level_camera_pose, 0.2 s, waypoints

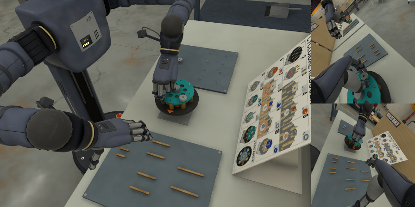R -142 515 330, 0 100 0, 78 0 63, 96, tips 15 -26 115, 21 119 115, 4 121 117, -12 121 113, -28 117 92. L -32 592 602, 1 100 1, 33 -1 94, 25, tips 15 -26 124, 24 -66 125, 6 -67 125, -10 -41 61, -22 -39 55. Base. Camera 707, -7 73 68, 100 9 0
R465629333500600500578500563096t500500500i500500500m500500500r500500500l500500500 L492648401501600501533499594025t500500500i500500500m500500500r500500500l500500500 B500500500

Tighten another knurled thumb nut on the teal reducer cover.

L492648401500600501497499600025i500499500m500501500r500500502l501500502
